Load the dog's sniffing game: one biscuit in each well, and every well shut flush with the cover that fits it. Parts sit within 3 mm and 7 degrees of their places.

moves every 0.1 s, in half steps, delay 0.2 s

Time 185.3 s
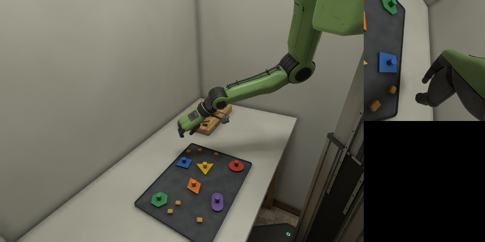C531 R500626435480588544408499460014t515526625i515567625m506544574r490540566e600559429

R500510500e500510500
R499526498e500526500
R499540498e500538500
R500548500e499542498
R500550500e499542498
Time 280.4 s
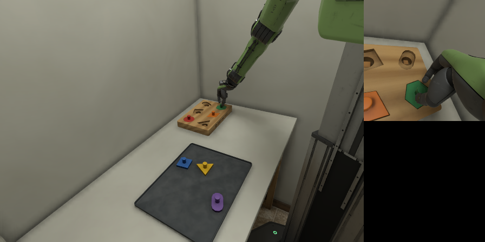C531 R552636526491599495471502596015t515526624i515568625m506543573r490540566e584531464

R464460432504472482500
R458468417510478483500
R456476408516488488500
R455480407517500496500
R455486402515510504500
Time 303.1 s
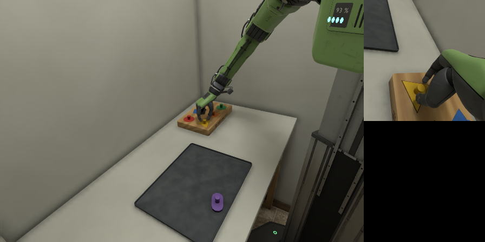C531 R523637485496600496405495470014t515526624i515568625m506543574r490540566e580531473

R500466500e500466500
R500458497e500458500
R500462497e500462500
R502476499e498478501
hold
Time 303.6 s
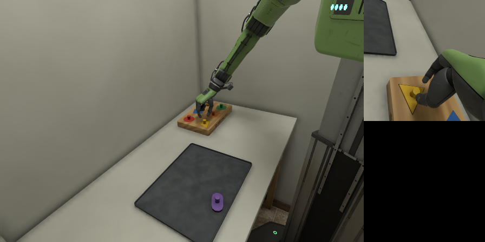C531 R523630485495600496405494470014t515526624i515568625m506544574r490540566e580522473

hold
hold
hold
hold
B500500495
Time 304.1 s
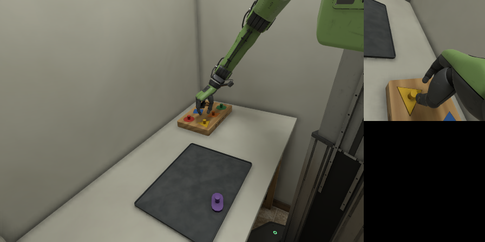C531 R523628485496600496405495470014t515526624i515568625m506544574r490540566e580522473

B500500481
B500500464
R504500502t500500501 B500500454
B500500458
B500500473
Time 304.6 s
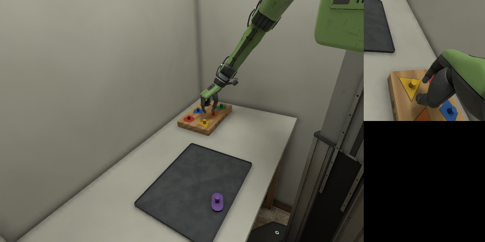C531 R532628490495600496403495477015t515526624i515568625m506544574r490540566e586521474

hold
R495500496
hold
hold
hold
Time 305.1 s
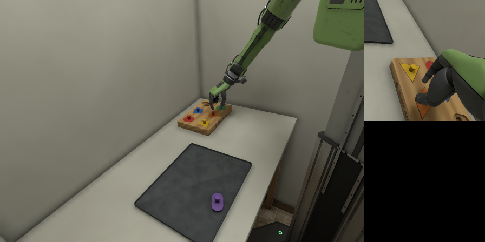C531 R541628495495600497401494484015t515526625i515568625m506544574r490540566e596522475

hold
hold
hold
B500500502
B500500509
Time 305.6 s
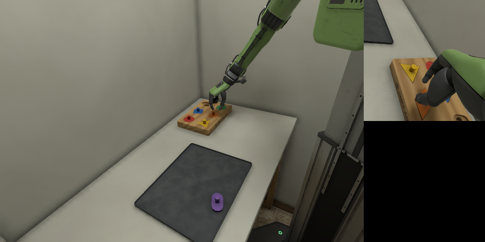C531 R541628495495600497401494484015t515526625i515568625m506544574r490540566e595522475

B500500520
R499500498 B500500532
B500500542
R496498498 B500500551
R498498497 B500500559
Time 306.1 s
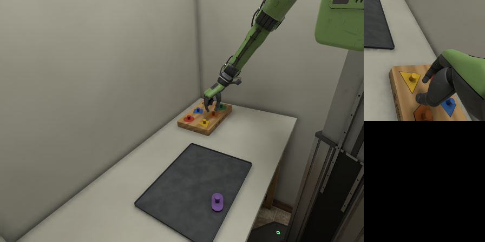C531 R532628490495600496403494477015t515526625i515568625m506544574r490540566e589522474

B500500565
B500500571
B500500575
R499500498 B500500577
B500500579
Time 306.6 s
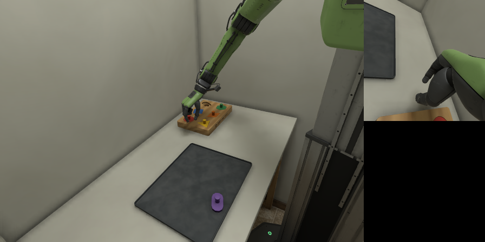C531 R503628468496600495411494454015t515526625i515568625m506544574r490540566e564522467

B500500578
B500500575
B500500571
B500500566
B500500559
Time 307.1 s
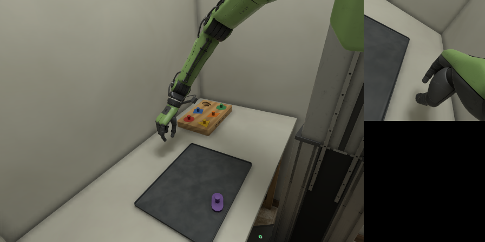C531 R478628433498600494428495430015t515526625i515568625m506544574r490540566e536522450

B500500550
B500500541
R501500502 B500500532
B500500521
R501500502 B500500510
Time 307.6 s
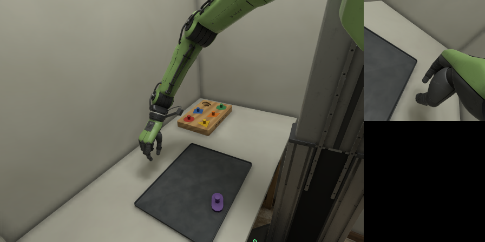C531 R467628405499600494444495418015t515526625i515568625m506544574r490540566e519522433

R501500504
hold
hold
hold
R508500494502504496500
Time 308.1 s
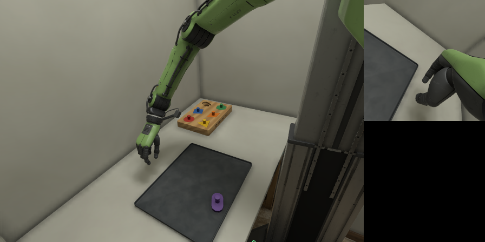C531 R466628402499600494446494416015t515526625i515568625m506544574r490540566e517522429

R518500487505510489500
R526502479507518485500
R536502472510524483500
R546502467512534482500
R552502466513542483500
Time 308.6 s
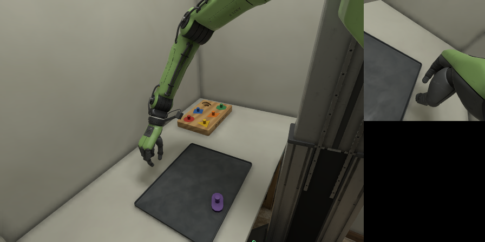C531 R472628398509600499436504424015t515526625i515568625m506544574r490540566e516517431

R552504466511546487500
R548504471509548491500
R543502474507550495500
R540502476503550498500
R538504478500550497500
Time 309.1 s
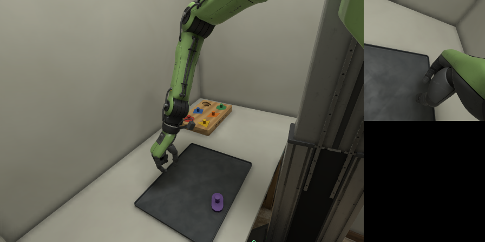C531 R484629390519598501413517455015t515526625i515568625m506544574r490540566e517515433

R536504479500550497500
R536502482502550499500
R536502482499550498500
R534504483499550498500
R532506482499550498500
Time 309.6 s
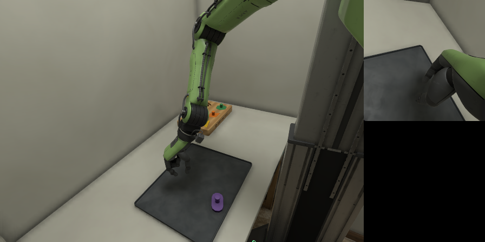C531 R494630384519598492402519501015t515526625i515568625m506544574r490540566e526523434

R533506481499550498500
R533504481500550497500
R533506481502550499500
R533506481502550499500
R533506481503550498500
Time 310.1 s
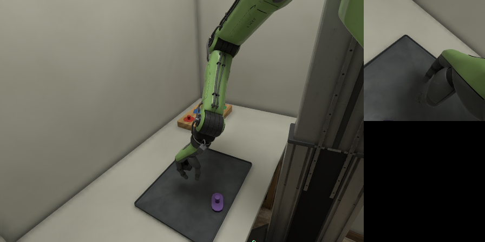C531 R503631379515597483414521546015t515526625i515568625m506544574r490540566e538534432

R533508481503550498500
R535508480505550497500
R535508480506550498500
R534510478508548497500
R534512478510548497500
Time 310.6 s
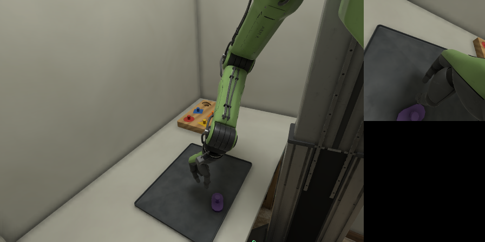C531 R512633373507598481445520581015t515526625i515568625m506544574r490540566e548547423

R531512478513548498500
R531514478515546497500
R528516480513540498500
R523516484512532499500
R516516488510522497500
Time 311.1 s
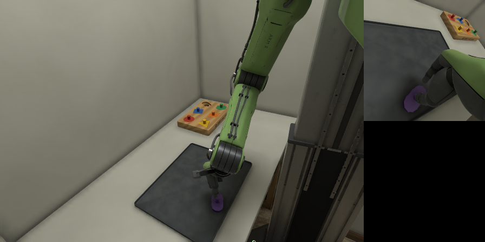C531 R521637367502600491491510599015t515526625i515568625m506544574r490540566e555560405

R511516492506516498500
R507512495503508500500
hold
hold
hold
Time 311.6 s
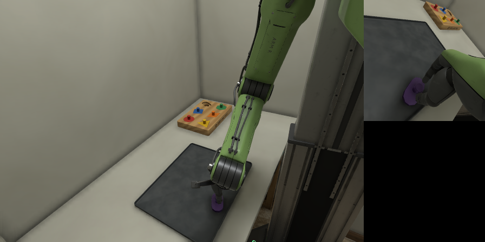C531 R523641366502600496504504600015t515526625i515568625m506544574r490540566e556562399

R499508506503502500500
R497518510504506502500
R497520507
R500518503500502500500
R501514502
R500508500
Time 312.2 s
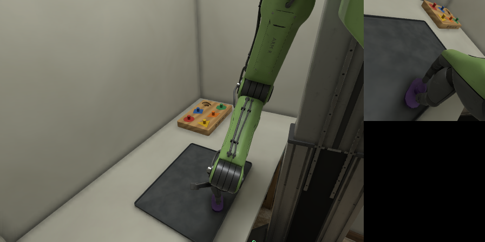C531 R523644367501600497506503600015t515526625i515568625m506544574r490540566e556563398

hold
hold
Rt500505500i500497500
Rt500506500i500496500
Rt500506500i500496500
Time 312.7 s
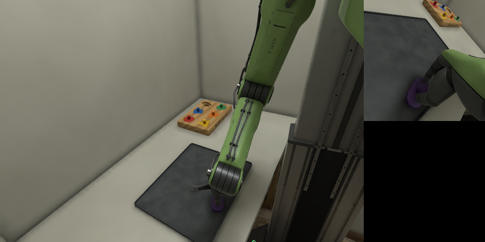C531 R523646367501600497506503600014t515526625i515568625m506544574r490540566e556563397

Rt500505500i500495500
Rt500505500i500495500
Rt500505500i500495500
Rt500504499i500497499
Rt501507497i501493497m500500498r500500498
